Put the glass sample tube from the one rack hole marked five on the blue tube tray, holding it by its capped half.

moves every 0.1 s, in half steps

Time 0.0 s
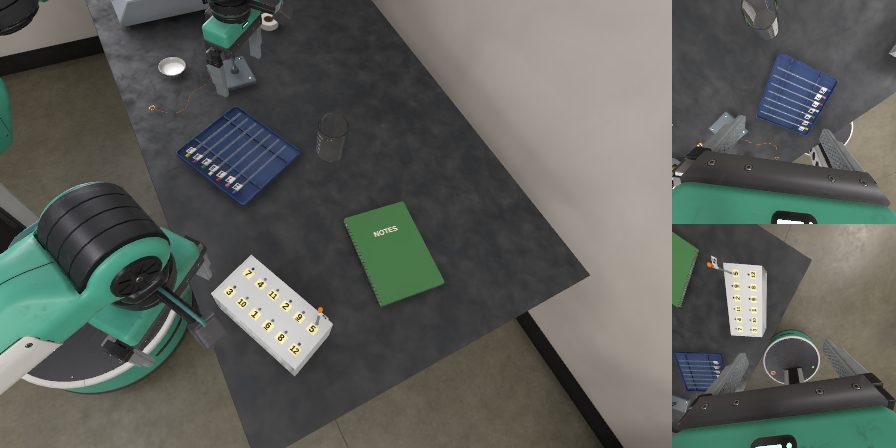C562 R463632282500600500457500410110e394588220 L468648405499600500458500409110e426606486

R496498500 L498498500500500500492
L501500490498504500500
L507502475494510497491
L520508450487520494500
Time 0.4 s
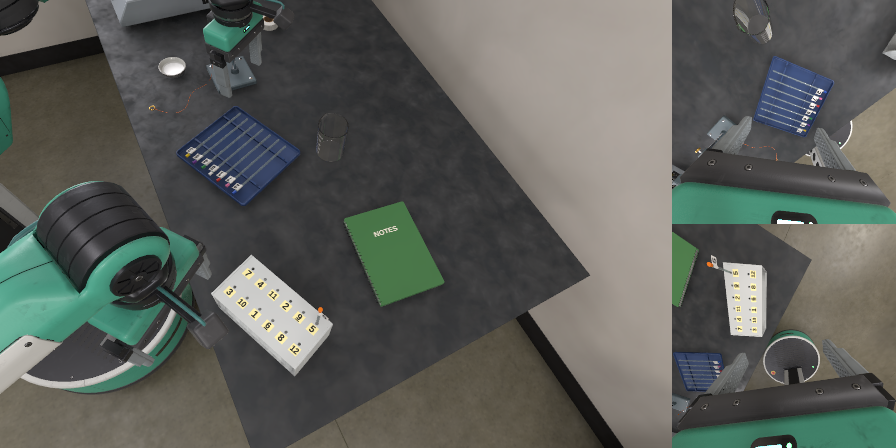C562 R463632282500600500457500410110e394587220 L469648402500600497453498412093e427606485

L534514424479530493492
L542518405473538493500
L545518395471542490491
L546518393471542490500
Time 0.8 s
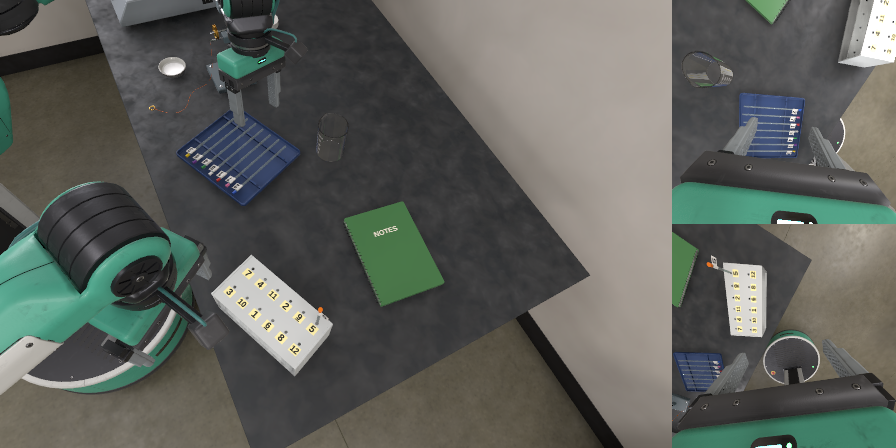C562 R463632282500600500457500410110e394587220 L479653382502598478430486430076e437604479

L546518393469544490492e554490452
L546518393469544488500e555494448
L546514393469542488491
L544516393469542490500
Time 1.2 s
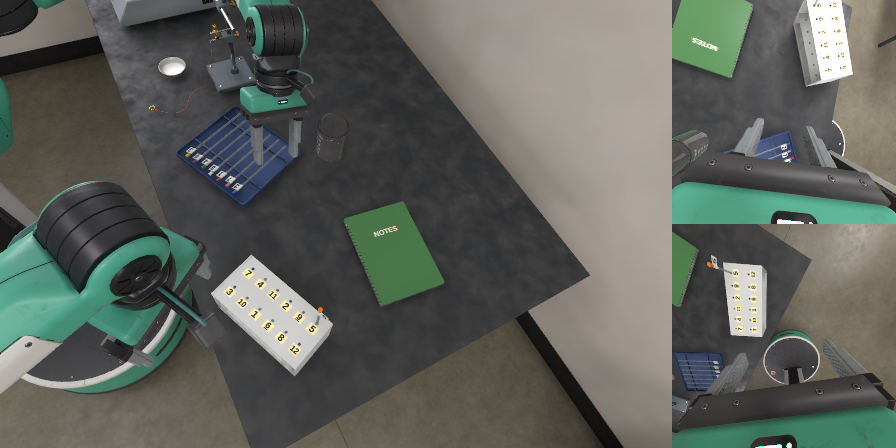C562 R463632282500600500457500410110e394587220 L488656363499592460413479455059e448603468

L543516395469544490492
L543516395469542488500
L543516395467542488491
L541516396469542490500e551534418
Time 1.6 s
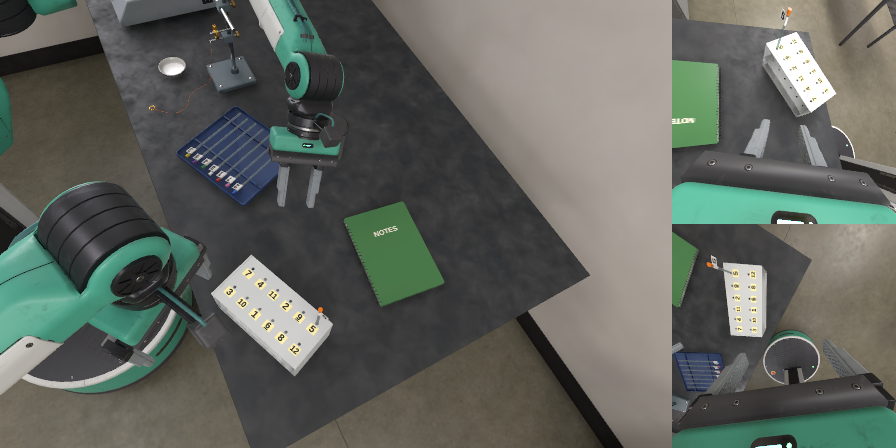C562 R463632282500600500457500410110e394587220 L499661338488580441402480493042e460608454

L541516394469544490496
L541514394469542488500
L541516398469542490500
L539514400469542490500
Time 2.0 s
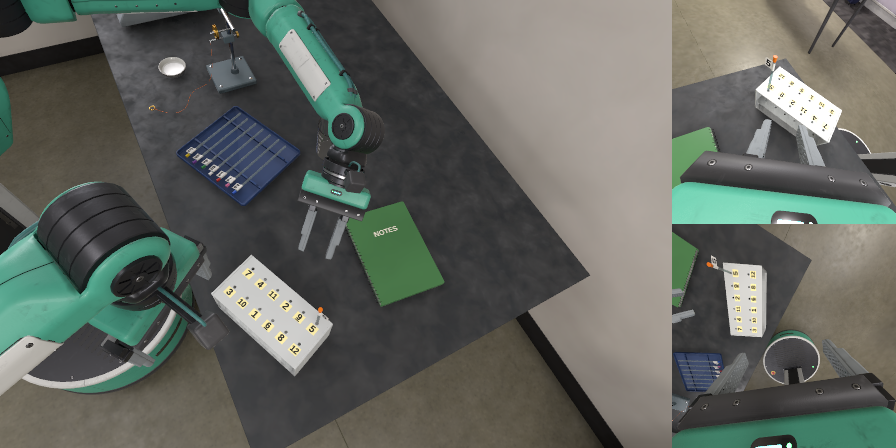C562 R463632282500600500457500410110e394587220 L509665317472567431405489528038e469618434

L538514402471540490500e527552368
L530512421477532491500e517538383
L519506446483522494500e509526410
R496498500 L508502471490512497500
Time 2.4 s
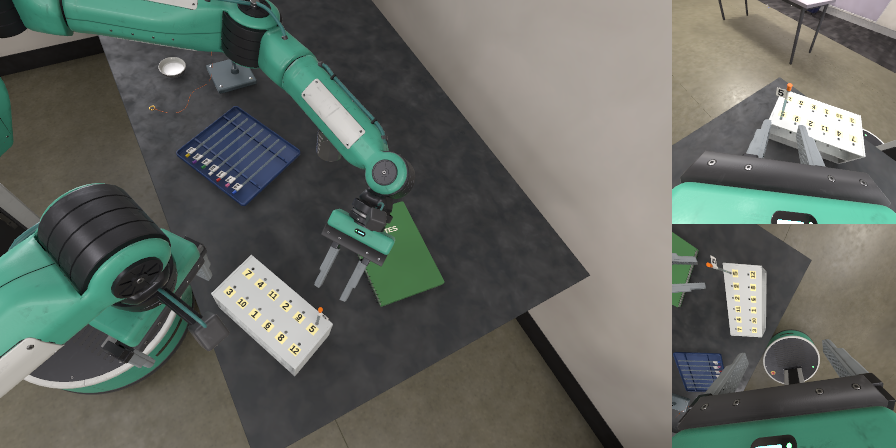C562 R463633282500600500457500410110e394587220 L515668303460558429412499548038e473627411

L501498490496504498500
hold
hold
hold
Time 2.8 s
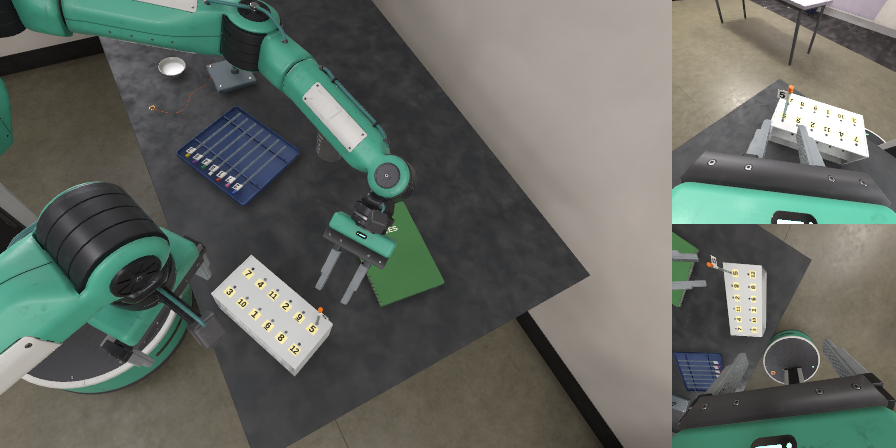C562 R463632282500600500457500410110e394587220 L515668302460557428413500549038e473627409

hold
hold
L496494500
hold
hold
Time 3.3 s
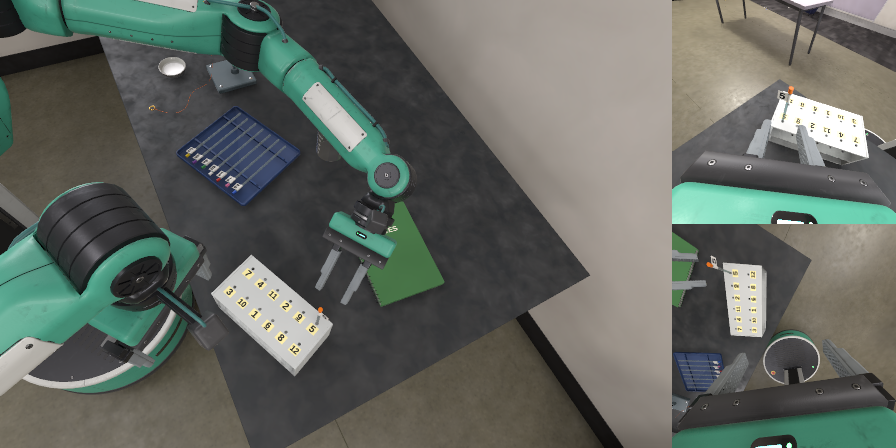C562 R463632282500600500457500410110e394587220 L515667302460557428413500549038e473627409

hold
L495502495
L491510491
L486520482
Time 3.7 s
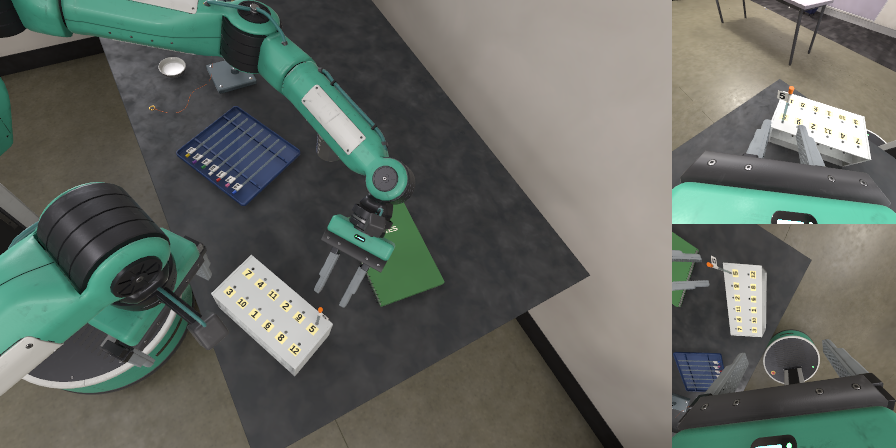C562 R463632282500600500457500410110e394587220 L514669301460557428413500549038e473628409

L481526473
L478528469500500502500
L480524469
L483516476
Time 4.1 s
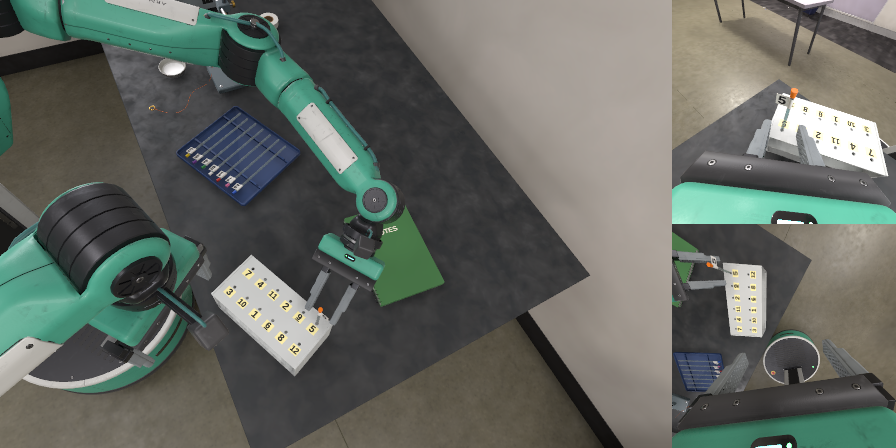C562 R463633282500600500457500410110e394587220 L510675294459557428413499549038e473632404

L488510484
hold
hold
L498496500500500500462
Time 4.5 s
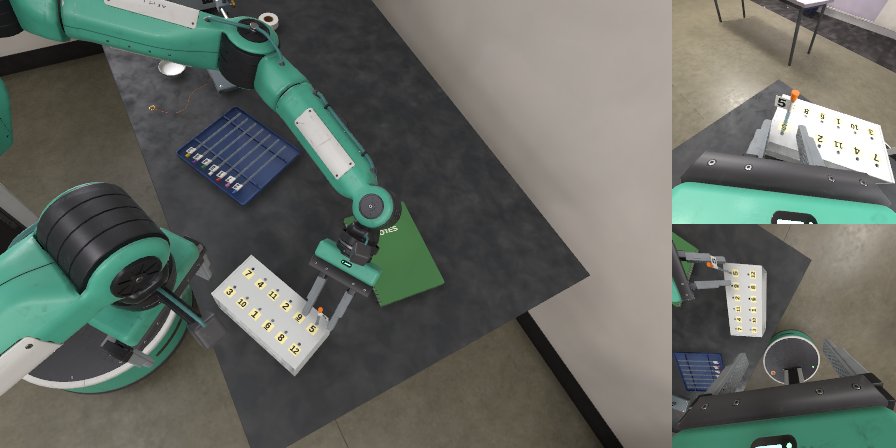C562 R463632282500600500457500410110e394587220 L510676293460557428413499549038e472633403

hold
hold
hold
hold
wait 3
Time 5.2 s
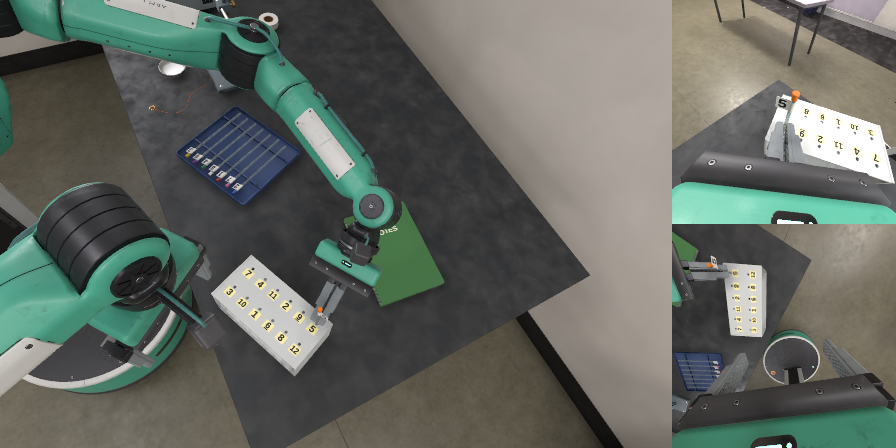C562 R463632282500600500457500410110e394587220 L510676293459557428413499549004e472633403

L498484502e503488494
L498468502
L496446501
L496428501
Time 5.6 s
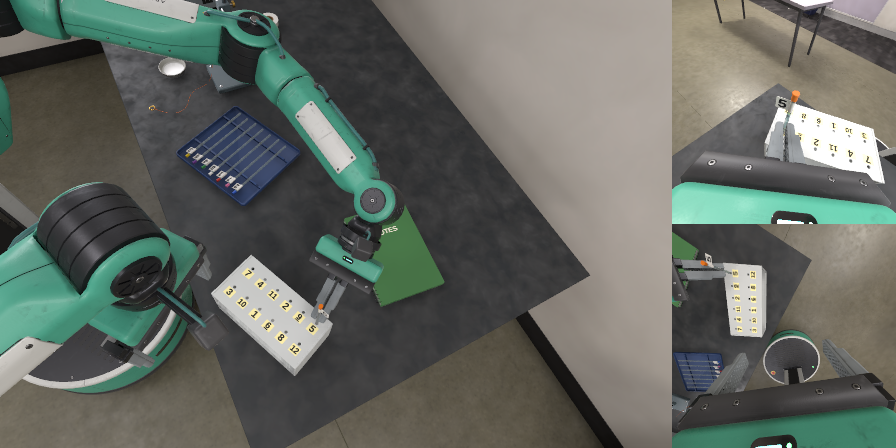C562 R463633282500600500457500410110e394587220 L510670293460557428413499549004e473629404

L498416500e508460497
L498416500e509456495
L496420500
L496430501500502498500
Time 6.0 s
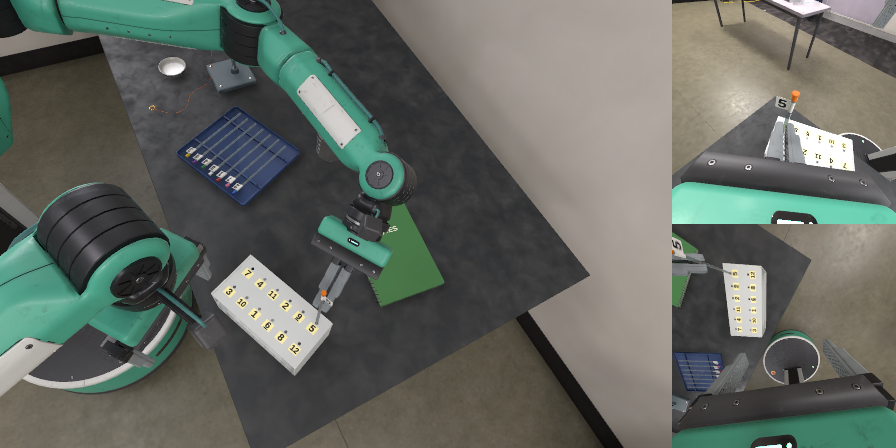C562 R463633282500600500457500410110e394587220 L510653293460557428413499549004e475620406

L492454513505500495500
L487476527511498491500
L477494552518498482500
L469502573528498473500
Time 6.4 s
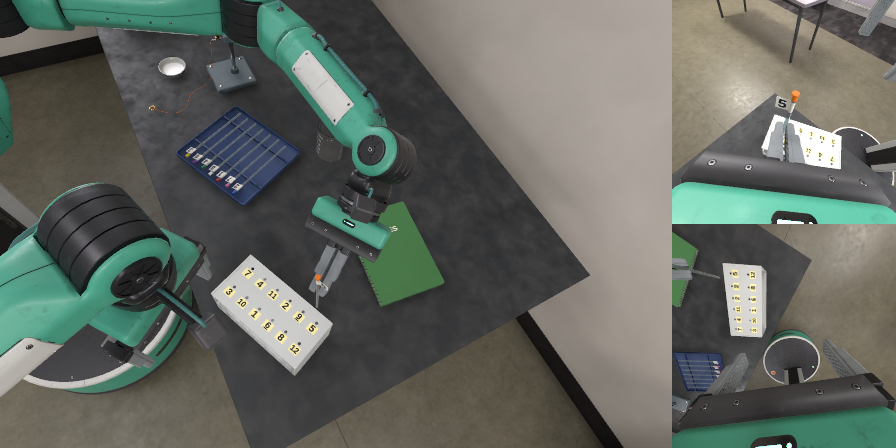C562 R463633282500600500457500410110e394587220 L507647298464565433412502548004e474614412

Re504504502 L464510590534496468500e488444577
L464516596536496466500e485444571
L463528598536496466500e482454566
L463540598538496467500e478460562
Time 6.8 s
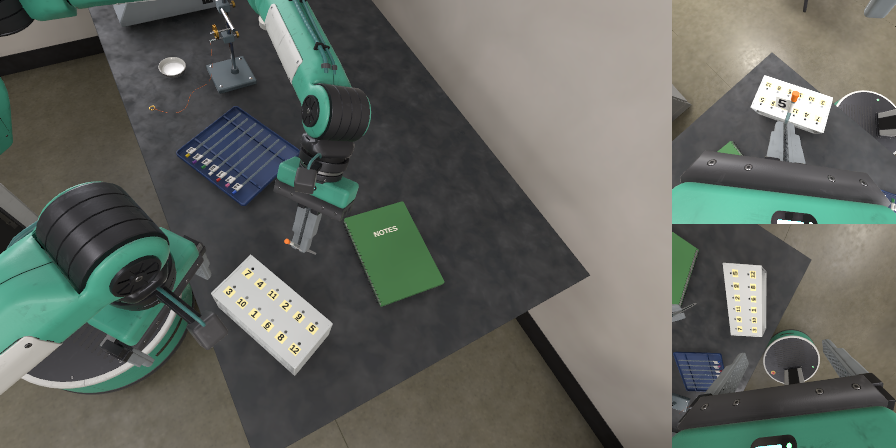C562 R463632282500600500457500410110e394587220 L500651318485586451412511547004e471603430

L463550600538496467500
L463554598538496467500
L463554598538496467500
L463554598538496467500
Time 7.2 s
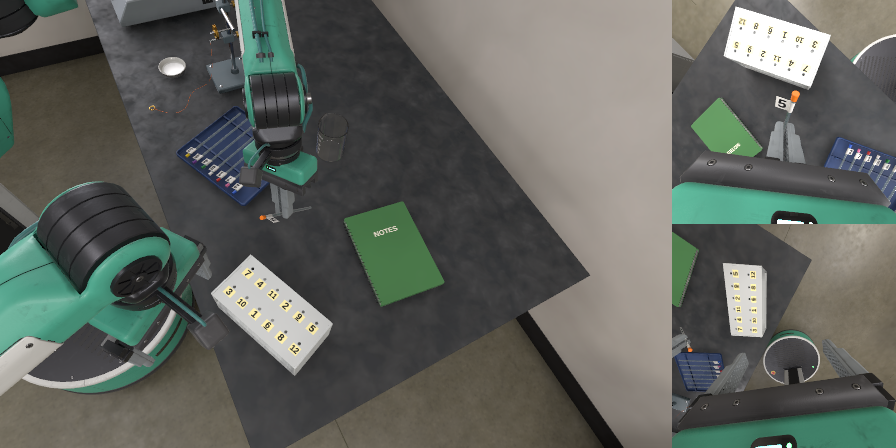C562 R463632282500600500457500410110e394588220 L492662339509597477415519548004e466598442

L465554598539496465500
L465554598539496465500
L463554600538496467500e492502515
L463552598536496466500
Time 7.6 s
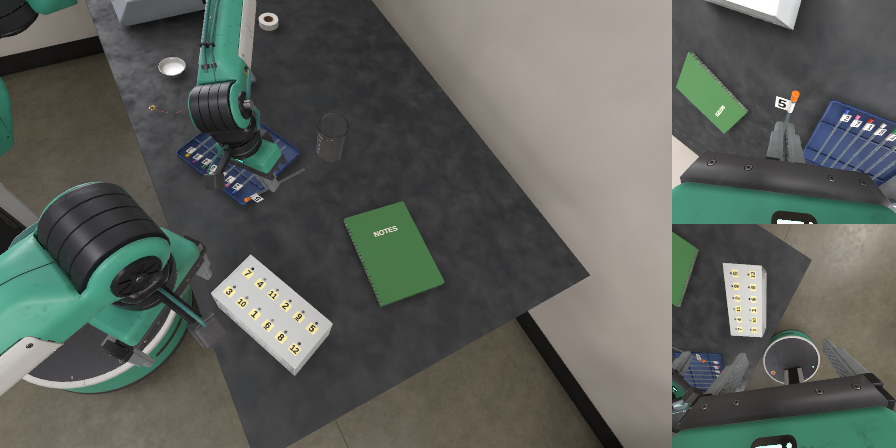C562 R463633282500600500457500410110e394588220 L485674360533594503419527552004e462599448

L466550593536496466500
L470548581532496472500
L476546560525496479500
L485540536516496488500
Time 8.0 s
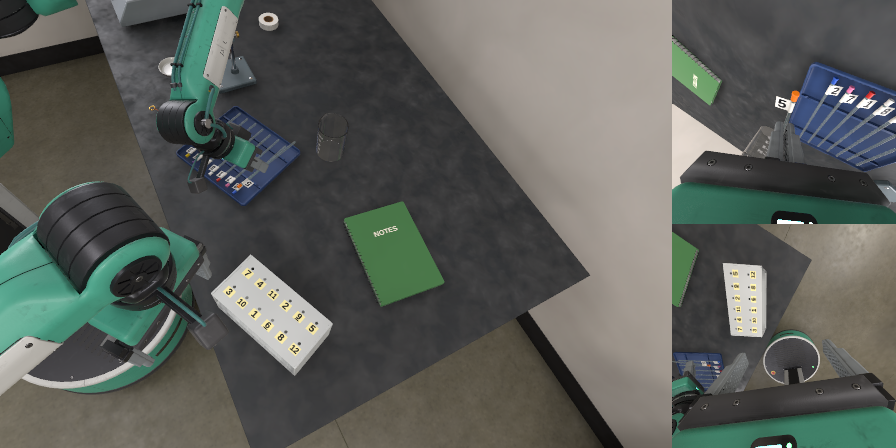C562 R463632282500600500457500410110e394588220 L479684377551582524424531557004e462603449

L492528515507498495500
L496516503502500498500
L498506500
hold
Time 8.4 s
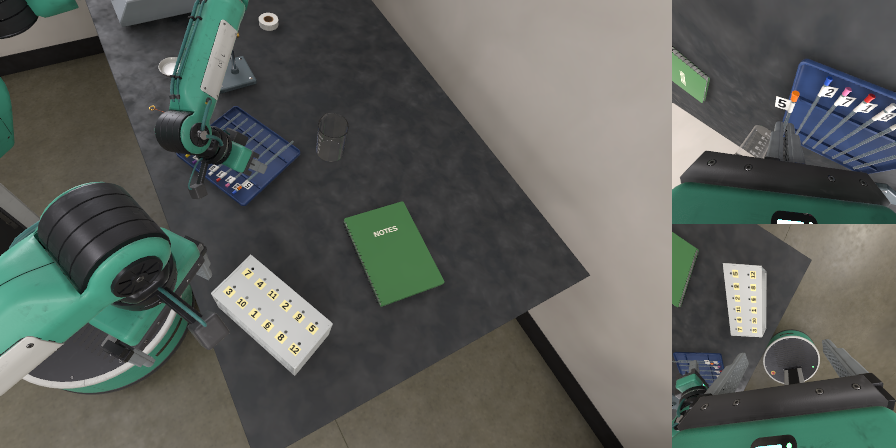C562 R463632282500600500457500410110e394588220 L478689380553580527424531557004e463606447

hold
hold
L498502500
L498510502
L498520504502500500500
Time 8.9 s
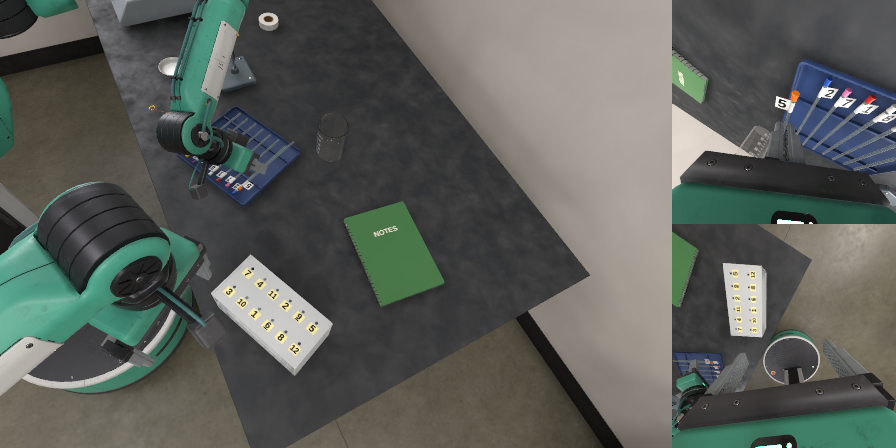C562 R463632282500600500457500410110e394588220 L478690380553580527424531557004e463606448

L498528504
L500534502e510512485
L498534502
L498524500
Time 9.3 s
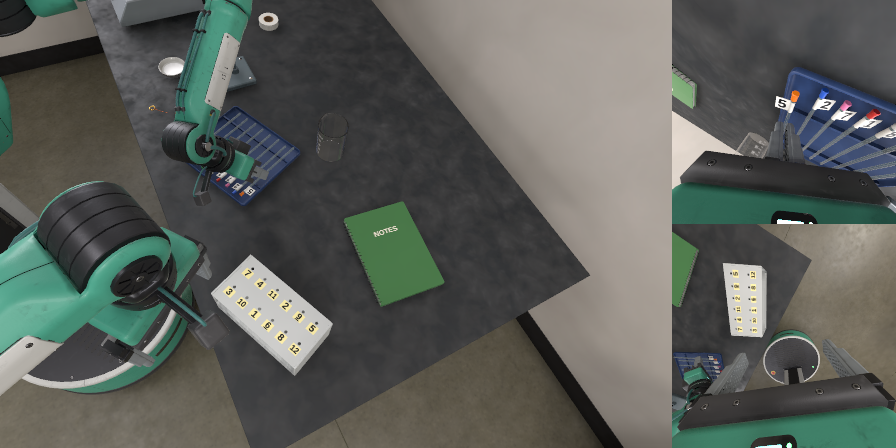C562 R463632282500600500457500410110e394587220 L479697381553580528424530557004e465609445

L496514500
L498504498
hold
L498498500
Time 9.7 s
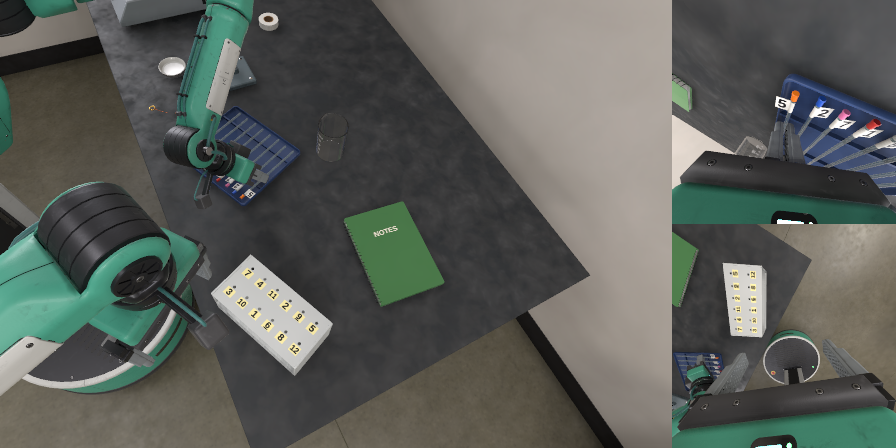C562 R463632282500600500457500410110e394588220 L478699380553580528424530557004e465610445

hold
L498498500500498500510
hold
hold
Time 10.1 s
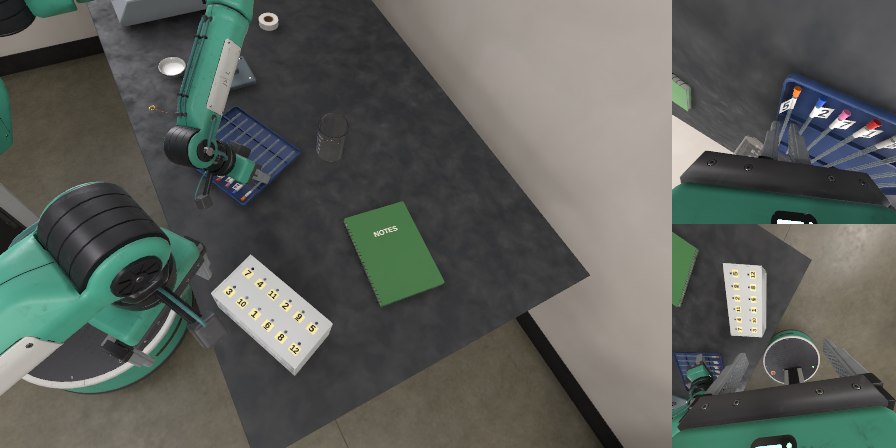C562 R463632282500600500457500410110e394588220 L479699381553580528423530557013e465610445

hold
L498496500
L498486500
L496472500
L491446495
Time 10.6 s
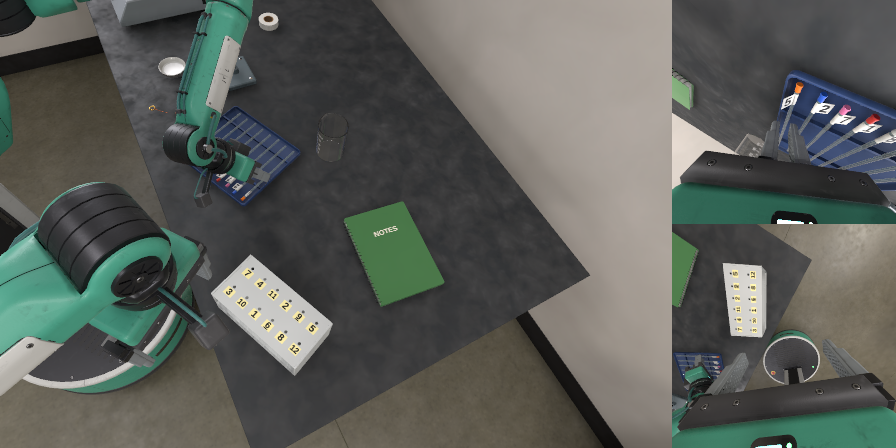C562 R463633282500600500457500410110e394588220 L478697381553580528424530557014e464609446

L485422492500500500540
L477404489500500500540e495454507
L473402489502500500540
L477426489502500500540
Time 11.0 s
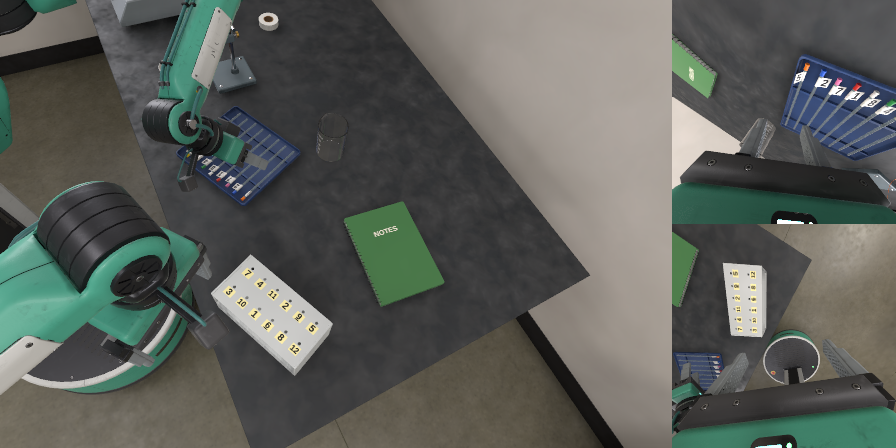C562 R463632282500600500457500410110e394587220 L475679379553580528424530557054e463601448

L483452490500500500540
L491478495500500500540
L496492500500500500540
L498498500502500500540
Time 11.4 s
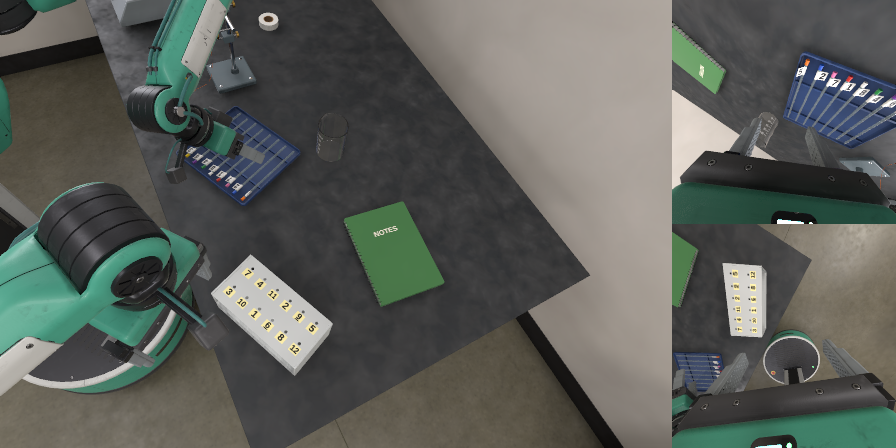C562 R463633282500600500457500410110e394587220 L473673377552581528424530557076e463598448

L498498500500500498534
hold
L496498500500500500500
hold
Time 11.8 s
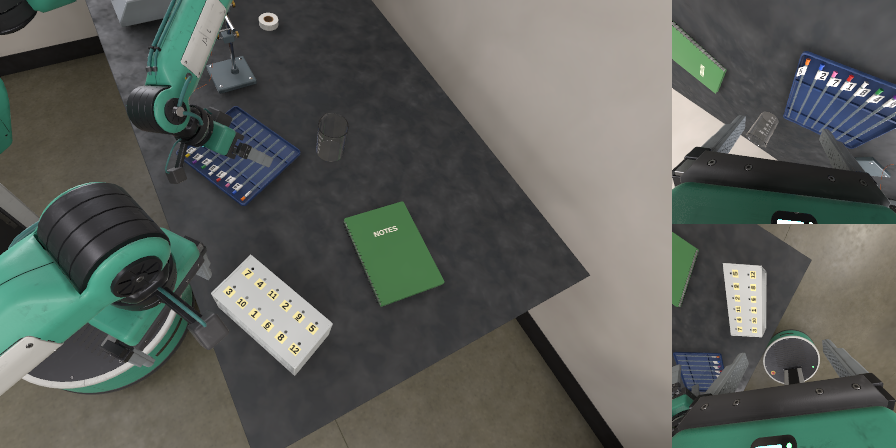C562 R463632282500600500457500410110e394587220 L473673377553580528424530557110e463599447

hold
hold
hold
hold
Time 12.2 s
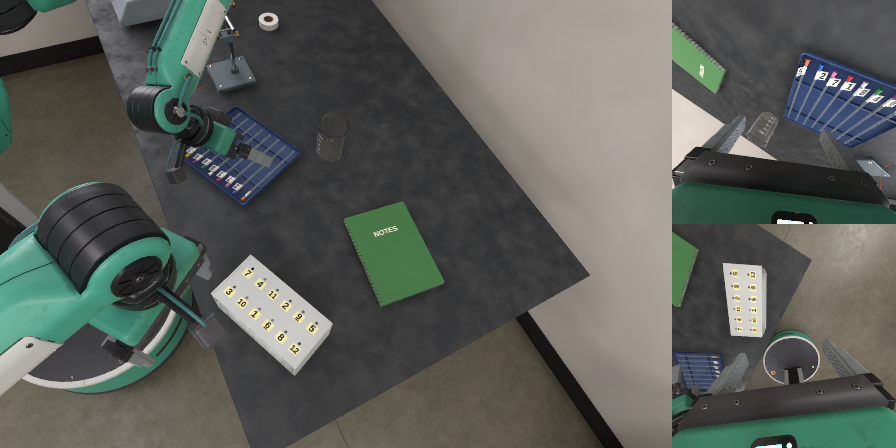C562 R463632282500600500457500410110e394587220 L473673377553580528424530557110e463598447

hold
hold
hold
hold
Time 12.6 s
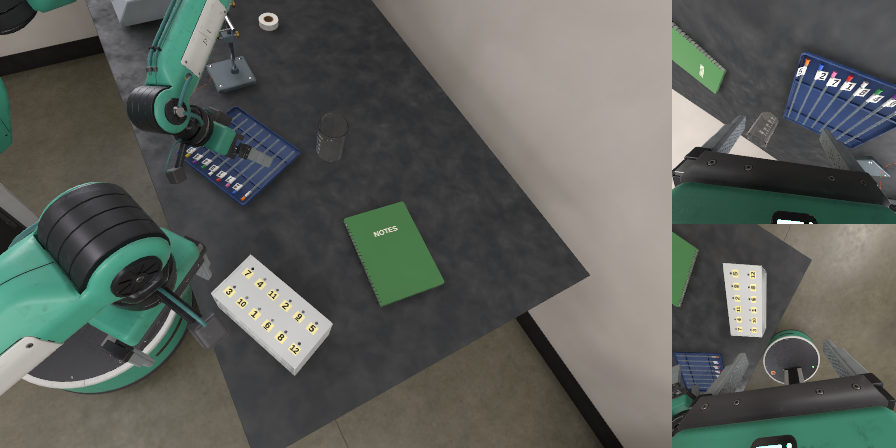C562 R463632282500600500457500410110e394587220 L473673377553580528424530557110e463598447

done
